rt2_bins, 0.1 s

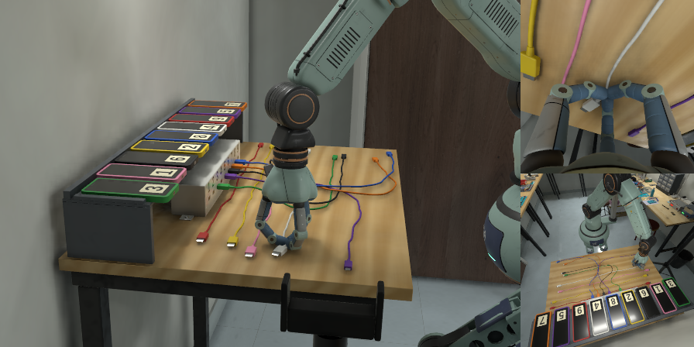R 433 260 -1, -1 5 -100, -100 -1 1, 0, tips 0 -7 132, 7 3 132, -6 4 133. Base. Camera 321 1302 474, 15 -94 -31, -99 -16 1

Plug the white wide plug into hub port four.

0 128 128 128 128 128 128 234 128 128 128 128 128 129 128 128 128 128 128 128
